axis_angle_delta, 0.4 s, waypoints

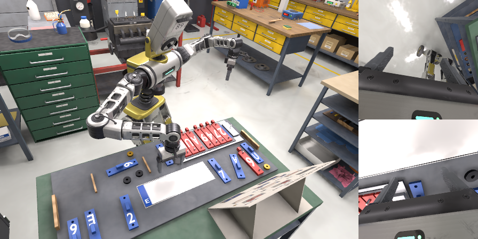R 379 -356 50, 0 1 -100, -49 -87 0, 100. L 319 398 184, 0 0 -100, 24 -97 0, 110. Base. Camera 716 -914 860, -38 68 -63, 84 54 7

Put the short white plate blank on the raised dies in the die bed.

right position: 0.0 0.0 -2.5; rotation: -0.22 -0.10 0.97 0.9
left position: 0.0 0.0 0.0; rotation: 0.72 -0.29 -0.63 0.6
base: 0.0 0.0 0.0
